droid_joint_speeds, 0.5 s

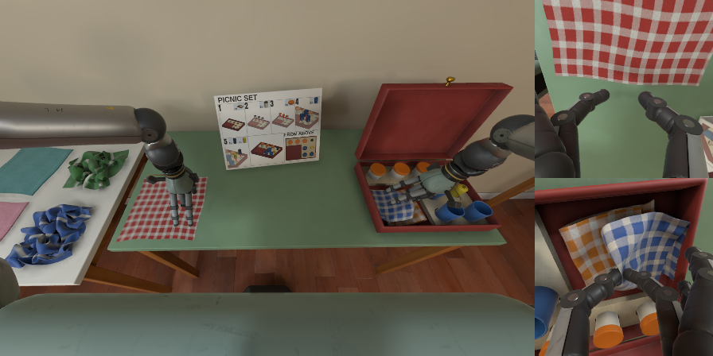R joints 105 76 -124 89 -67 15 14, 460 -504 80, 1 20 -98, 1 98 20, 0, tips 0 -11 145, 23 78 145, 0 6 147, -23 77 145. L joints 104 48 -123 113 -66 -1 -27, 464 266 82, -1 1 -100, 100 1 -1, 35, tips 0 27 145, 23 -102 129, 0 -25 147, -23 -102 129. Torso joints 774. Base. Head 0 54. Camera 128 -1 671, 58 0 -81, 0 -100 0

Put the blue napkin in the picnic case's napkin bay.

[-0.07, -0.03, -0.02, -0.19, 0.04, 0.08, -0.14, 1.00, 0.000, 0.000, 0.000, 0.000, 0.000, 0.000, 0.000, 0.000, 0.000, 0.000, 0.000, 0.000, 0.00, 0.00, 0.00, 0.00, 0.00, 0.00, 0.00, 0.72, 0.000, 0.000, 0.000, 0.000, 0.000, 0.000, 0.000, 0.000, 0.000, 0.000, 0.000, 0.000, 0.000, 0.000, 0.000, 0.000, 0.00, 0.00]
